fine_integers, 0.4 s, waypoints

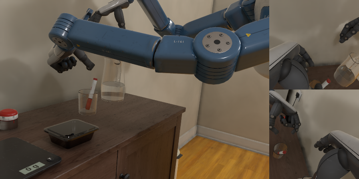R 718 -380 300, 0 0 -100, 100 0 0, 136, tips 21 -15 175, 30 148 177, 6 149 178, -18 150 173, -40 147 146. L 833 -217 203, -54 -54 -64, -70 71 0, 38, tips 20 -25 167, 22 -107 166, 9 -62 105, -14 -57 92, -31 -56 82. Camera 868 891 392, -22 -95 -24, -98 20 7
71817,-37994,29985,-22202,-22194,13,13630,2120,-1549,17527,2995,14843,17698,561,14914,17795,-1781,14968,17270,-3990,14700,14588,83344,-21670,20322,8723,-21339,4117,3793,1983,-2504,16742,2166,-10685,16645,885,-6169,10457,-1392,-5716,9183,-3074,-5624,8186

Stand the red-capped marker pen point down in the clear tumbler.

71824,-38028,29967,-22210,-22202,11,13630,2119,-1548,17527,2995,14843,17699,560,14914,17796,-1782,14967,17270,-3990,14700,14588,83674,-21331,21555,8702,-21339,4074,4824,2330,-1877,17619,2131,-11498,17775,886,-6157,10496,-1394,-5736,9391,-2974,-5624,8386
